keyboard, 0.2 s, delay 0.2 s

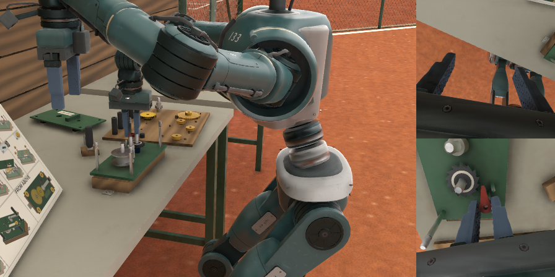R -205 476 1300, 0 100 1, -100 0 7, 17. L -247 241 849, 0 100 0, 6 0 100, 80. Base. Camera 559, 1 35 94, 100 -2 0

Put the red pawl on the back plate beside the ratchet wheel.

R> a1 f4 w1 x17
